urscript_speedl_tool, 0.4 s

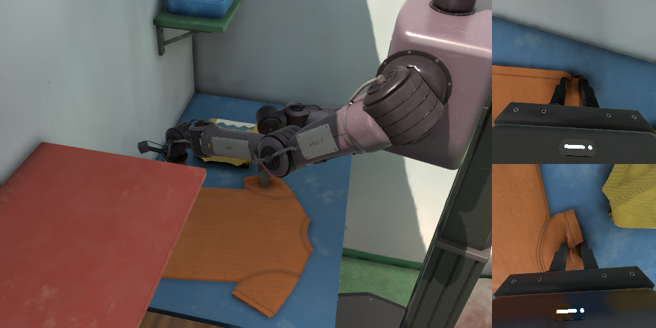R 77 972 1111, -1 100 0, 5 0 100, 25. L -219 970 1050, -34 94 2, 5 0 100, 25. Base. Camera 987, 1 64 77, 100 -2 0

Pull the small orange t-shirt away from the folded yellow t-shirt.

speedl(in_tool([0.002, -0.008, -0.002, 0.01, 0.00, 0.00]), a=5) # right
rq_move(218) # right
speedl(in_tool([0.000, -0.009, 0.000, 0.00, 0.00, 0.00]), a=5) # left
rq_move(221) # left
set_base([0.000, 0.000, 0.000])
